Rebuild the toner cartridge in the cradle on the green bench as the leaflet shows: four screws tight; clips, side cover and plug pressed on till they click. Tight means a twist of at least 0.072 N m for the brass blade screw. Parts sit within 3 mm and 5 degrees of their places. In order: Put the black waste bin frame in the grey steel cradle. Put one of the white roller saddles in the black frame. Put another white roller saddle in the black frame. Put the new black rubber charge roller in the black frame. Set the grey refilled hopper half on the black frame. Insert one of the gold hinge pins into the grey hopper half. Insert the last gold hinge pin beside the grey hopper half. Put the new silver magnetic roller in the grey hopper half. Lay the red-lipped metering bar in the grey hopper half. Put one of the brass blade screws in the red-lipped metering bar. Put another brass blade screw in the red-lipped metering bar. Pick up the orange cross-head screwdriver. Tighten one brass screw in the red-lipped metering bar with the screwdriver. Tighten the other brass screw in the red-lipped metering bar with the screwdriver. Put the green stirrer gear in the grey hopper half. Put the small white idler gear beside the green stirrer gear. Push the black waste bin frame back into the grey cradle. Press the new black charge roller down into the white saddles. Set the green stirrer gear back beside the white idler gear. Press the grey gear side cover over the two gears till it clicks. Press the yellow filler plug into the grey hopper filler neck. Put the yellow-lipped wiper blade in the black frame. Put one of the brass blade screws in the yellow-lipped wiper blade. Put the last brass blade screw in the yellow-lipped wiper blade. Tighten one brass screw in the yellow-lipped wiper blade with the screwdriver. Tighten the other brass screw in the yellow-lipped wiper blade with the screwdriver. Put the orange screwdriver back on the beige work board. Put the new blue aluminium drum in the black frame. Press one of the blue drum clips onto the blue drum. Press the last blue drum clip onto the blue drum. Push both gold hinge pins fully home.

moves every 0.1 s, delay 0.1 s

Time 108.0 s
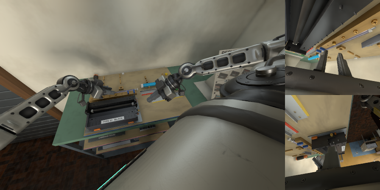C552 R507599318431571485521500402000e605524306 L457608342552571547433500574027e408558247 E462551

L500500500
hold
L500501501500499500495
L501504502500495500500
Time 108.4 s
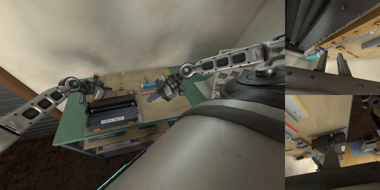C552 R507599318431571485521500402000e605524306 L456608342552571548432500573022e408559247 E462551

L503508502500489500500
L504511503500484500500
L504514503500482500500
L504515503500488500500e503500503
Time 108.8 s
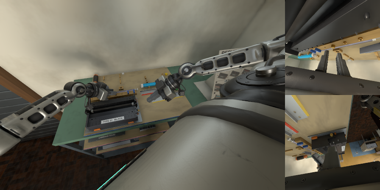C552 R507599318431571485521500402000e605524306 L458613343541571558418500558022e407559247 E462551

L503514503500495500500
L501508503
L501503501500499500479
hold
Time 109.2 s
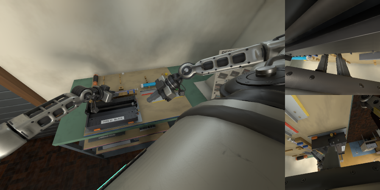C552 R507599318431571485521500402000e605524306 L459616344538571560416500554022e409559248 E462551

hold
hold
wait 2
L499491499
L498481498
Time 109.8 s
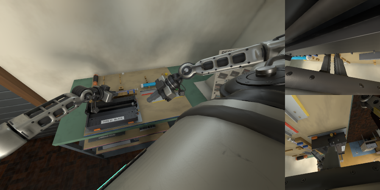C552 R507599318431571485521500402000e605524306 L459615344538571560416500554011e408559248 E462551

L491470491499499498500
L484464483497497496500
L476461476493493493500
L473462472489489489500
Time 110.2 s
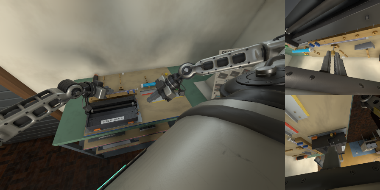C552 R507599318431571485521500402000e605524306 L452601338538571559413507549010e399552242 E462551

L477475475484484483500
L483489480480480479500
L487498484478478478500
L488500486477478479500e495497493
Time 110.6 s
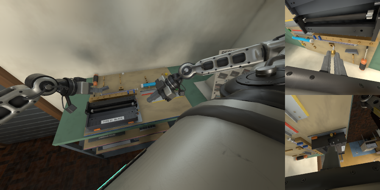C552 R507599318431571485521500402000e605524306 L444594329544575550410541517010e393549234 E462551

L489501486477478479500
L489500487477477479500
L489500486477477480500
L489500486476477481500
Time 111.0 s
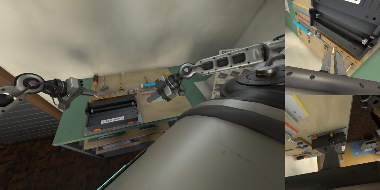C552 R507599318431571485521500402000e605524306 L439594323552575541430564470010e391549231 E462551

L489500486475477483500
L489500486474477484500
L489500486474478485500
L489500486473478486500
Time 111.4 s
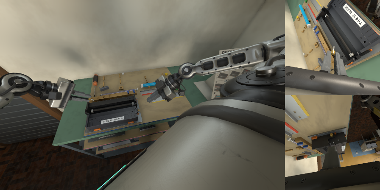C552 R507599318431571485521500402000e605524306 L435594317558575531463558428010e390548229 E462551

L488500487472478487500
L488501486472478487500
L486507483472478487500
L482515480474479488500
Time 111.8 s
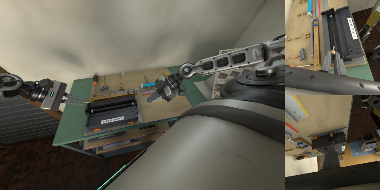C552 R507599318431571485521500402000e605524306 L429595310565574520500526403010e389546228 E462551

L477529476480484491500
L476541474486489494500
L483544479491494497500
L492540486495497499500
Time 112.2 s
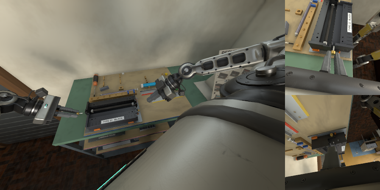C552 R507599318431571485521500402000e605524307 L420610300569571515520502402010e389552223 E462551

L502530494498498500500
L507520499
L506509501
L503503501
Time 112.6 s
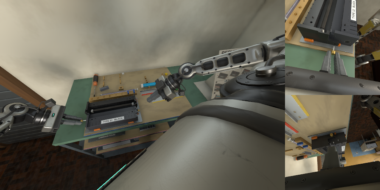C552 R507599318431571485521500402000e605524306 L422619299569571515522500402010e390557223 E462551

hold
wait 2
L501500500
L503501501
L505501501
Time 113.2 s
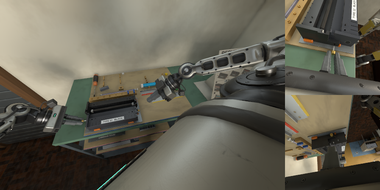C552 R507599318431571485521500402000e605524306 L422619299569571515522500402010e390557223 E462551

L506501501
L506500501
L506500502
L500500500
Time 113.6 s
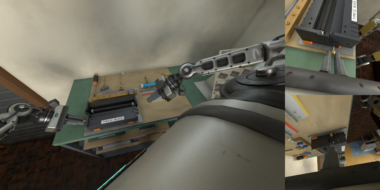C552 R507599318431571485521500402000e605524307 L424620299568571516522500402010e391557223 E462551

hold
hold
hold
hold
hold
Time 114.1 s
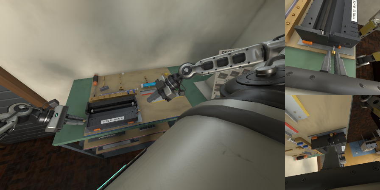C552 R507599318431571485521500402000e605524306 L424620299569571515522500402010e391557223 E462551

L498500500
L497500500
L497500500
hold
hold
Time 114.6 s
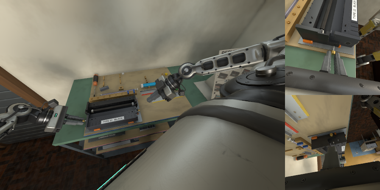C552 R507599318431571485521500402000e605524306 L423620299569571515522500402010e391557223 E462551

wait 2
L501499500500501499500
L502499500
L504499500
L506500501
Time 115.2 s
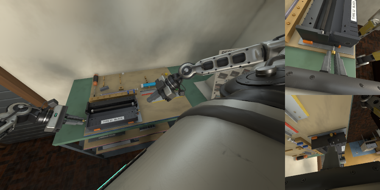C552 R507599318431571485521500402000e605524306 L423619299569570515521500402010e391557223 E462551

L506500501
L507501501
L506501501
L506501501
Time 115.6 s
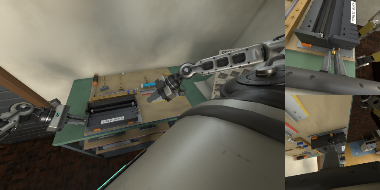C552 R507599318431571485521500402000e605524306 L426619300570570515521500402010e391557223 E462551

L505500501
L504500501
hold
hold
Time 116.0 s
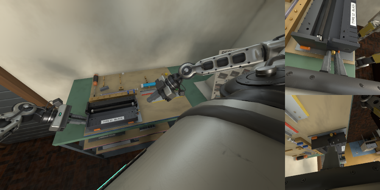C552 R507599318431571485521500402000e605524306 L428619300569570515521500402010e391557224 E462551

L501500501500500500510
L500500501500500500507
hold
L500500500
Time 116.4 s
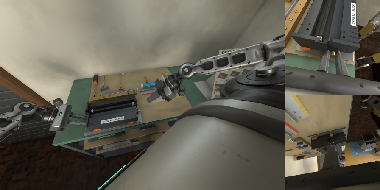C552 R507599318431571485521500402000e605524306 L428619300569570515521500402017e391557224 E462551

hold
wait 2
R491501504499499497518 L493493498
R480501510499499493500 L486484494500499500500
R466502518499498488500 L484474483500495500500
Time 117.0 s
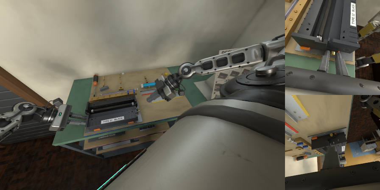C552 R505599319433573483522498403015e602528311 L426617300569571515521500402017e390556222 E462551

R456502524498498484500 L486466471499492500533
R449502527498498482500 L486460463500490501500
R447502529498498481500e427531544 L486458459500489500500
R446502529498497480500e417519538 L487457457500488500500
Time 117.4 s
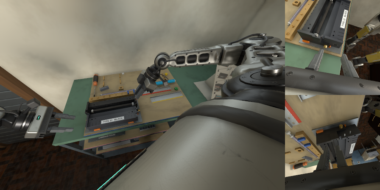C552 R486600329452585479524490404018e578544329 L420602287566571523533501406050e382546200 E462551

R447502528499497480500 L488457458499489499500
R451505526499497481500 L488460461500490499500
R456508524499498483500 L489464464500490499500
R462510520499498485500 L491468468500491499500
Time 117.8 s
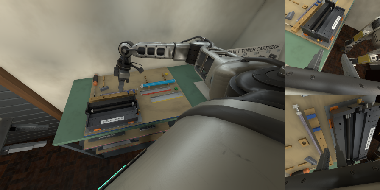C552 R464602341479595475524480405018e541547338 L414585270561571534548501412050e384536176 E462551

R469513516500498487500 L493473474500493499500
R474514515500498489500 L494478478500495499500
R477515514500498491500 L494480481500495499500
R481513512500499492500 L494483484500496500500
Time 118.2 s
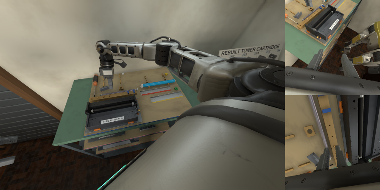C552 R451607348498596473522474406018e514546332 L411574259558571541557500418050e389532163 E462551

R486512509500499494500 L496486486500497500500
R492508505500499497500 L498492492
L499497497
R500502502501500500500
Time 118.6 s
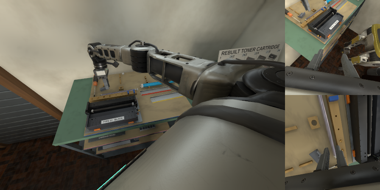C552 R446611351506596472521472406018e500545324 L410569254556571543561500420050e391530159 E462551

hold
hold
R507505500499500500500
R516512501497500499500
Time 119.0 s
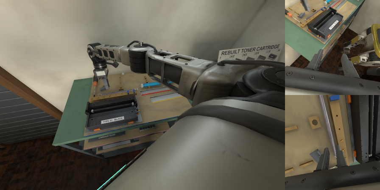C552 R446611351506596473521472406018e501546325 L410569254556570543560500420050e391530159 E462551

R520515501495500499500
R519514500495500499500
R513509500
hold
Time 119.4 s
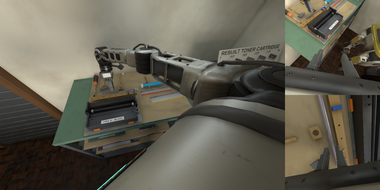C552 R454617351507594467520466408018e506549327 L410569254556570543560500420050e391530159 E462551

hold
hold
R500501500
R502503500
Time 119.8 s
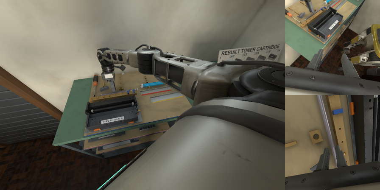C552 R454617351507594467520466408018e507549327 L410569254556571543560500420050e391530159 E462551

R503504499
R503505499499500500500
R503505500
R503505500
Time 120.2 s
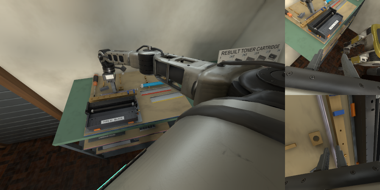C552 R455619351507594466520466408018e507551327 L410569254556571543560500420050e391530159 E462551

R503505500
R503505500
R502504500
hold
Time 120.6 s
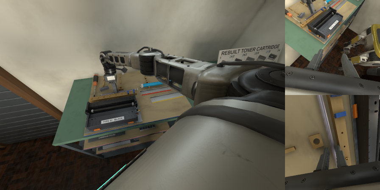C552 R456621351507594466520466408018e508551327 L410569254556571543560500420050e391530159 E462551

R500501500
hold
hold
R500500499500500500482
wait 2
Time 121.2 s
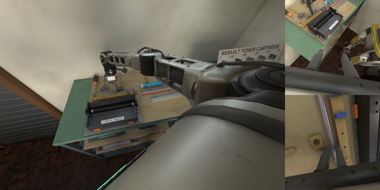C552 R456621351507594467520466408011e509552328 L410569254556571543560500420050e391530159 E462551

hold
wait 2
R501491500
R501480499
R500465496501500500500
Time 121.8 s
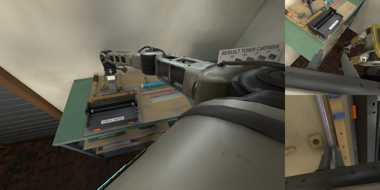C552 R457617350507594467520466408011e511550329 L410569254556571543560500420050e391530159 E462551

R500454491
R500446488
R500442487500500500500
R500441487
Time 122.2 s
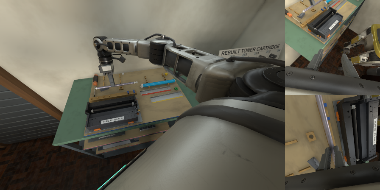C552 R457596346507595468520467408011e519541335 L410569254556570543560500420050e391530159 E462551

R500442486501500500500
R500445480504500501500
R500452473507500502500e513470505 Le499500500
R501471462513500503500e515475505 L500500500500499500500
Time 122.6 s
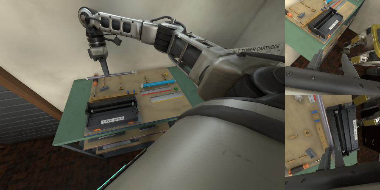C552 R457573338505597474521474406011e524530337 L410569254556570543560500420050e391530159 E462551

R501492455518500503500e512485503 Le500500500
R500516455516499503500
R500535461512500503500
R499547470507500502500
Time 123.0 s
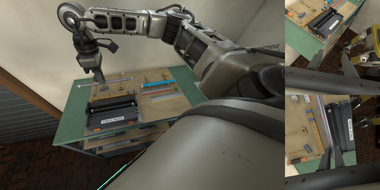C552 R457577320501600497522497402011e527528338 L410569254556570543561500421050e391530159 E462551

R500554477
R500553483
R501548486
R501536491
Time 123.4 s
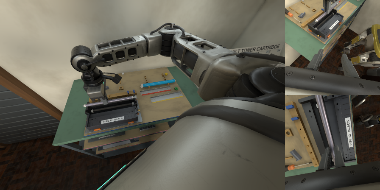C552 R457599311500600500522500402011e524539337 L410569254556571543561500421050e391530159 E462551

R500524495
R500512499
R500504500501500500500
hold
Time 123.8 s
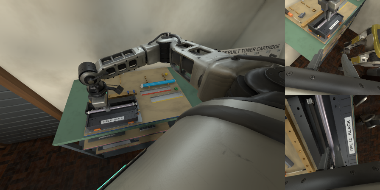C552 R457606310500600500522500402011e524542336 L410569254556570543561500421050e391530159 E462551

hold
R500500500
R500501499
R500503499
R500505499
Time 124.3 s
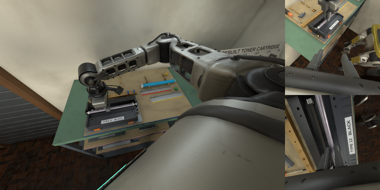C552 R457606310500600500522500402011e524543336 L410569254556570543561500421050e391530159 E462551

R499505499
R499505500
R500506500
R500506500
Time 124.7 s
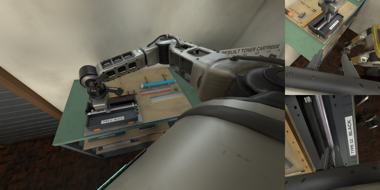C552 R457609310500600501522500402011e523544336 L410569254556570543561500421050e391530159 E462551

R500505500
R500503500
hold
hold
R500501500500500500510
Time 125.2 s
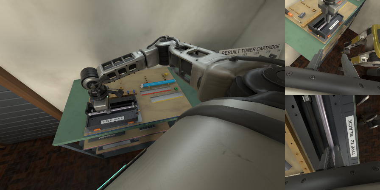C552 R457610310500600501522501402011e523545335 L410569254556570544561500421050e391530159 E462551

R500501500500500500506
R500501500
hold
hold
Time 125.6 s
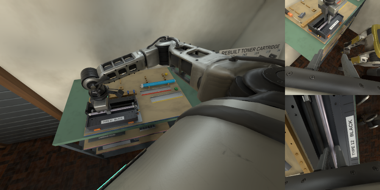C552 R457611310500600501522501402017e523545335 L410569254556570543561500421050e391530159 E462551

hold
R501490501
R505481504
R519484517
R534492530499499500495
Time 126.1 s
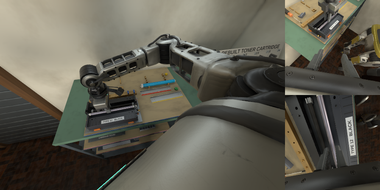C552 R459606311500600501522501402017e528542337 L410569254556570544561500421050e391530159 E462551

R544497539
R547499541
R547500541
R547501541
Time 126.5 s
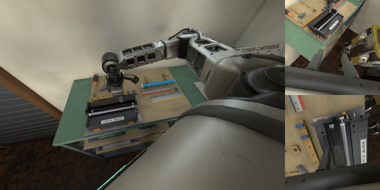C552 R477604328499600500523500403012e551539339 L410569254556570544561500421050e391530159 E462551

R548504542e547493492
R547508542e542493490
R543512539e533496490
R538515533
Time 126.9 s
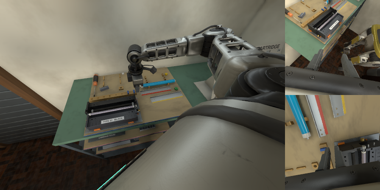C552 R497607346499600500523500403012e569537335 L410569254556570544561500421050e391530159 E462551

R528513525
R518510516
R509505508
hold
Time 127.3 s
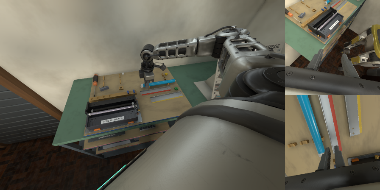C552 R508612355500600500523500403012e574537332 L410569254556570544561500421050e391530159 E462551

R500500500
hold
hold
hold
R505506501500500500497
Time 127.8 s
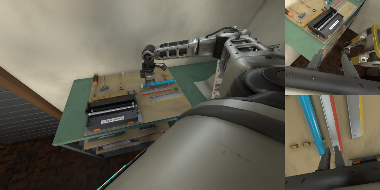C552 R508612355500600500523500403012e574537332 L410569254556570544561500421050e391530159 E462551

R509513502
R513518502
R513519502
R509518502
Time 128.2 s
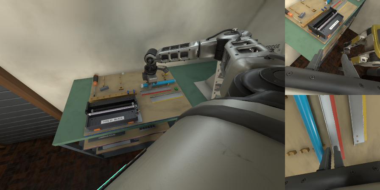C552 R513619356500600500523500403009e576539331 L410569254556570543561500421050e391530159 E462551

R504513501
R501507500
hold
hold
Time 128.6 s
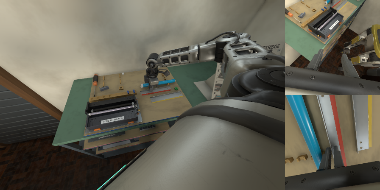C552 R514622356500600500523500403009e576540331 L410569254556570543561500421050e391530159 E462551

R500500500500500500491
hold
hold
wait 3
R499490499
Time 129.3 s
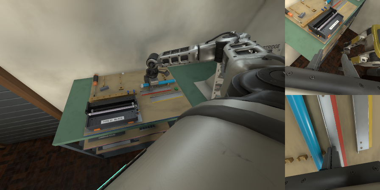C552 R514622356500600500523500403001e576540331 L410569254556570543561500421050e391530159 E462551

R497478497500499500500
R492465490500496500500
R486456482500493500500
R481450477500487500500
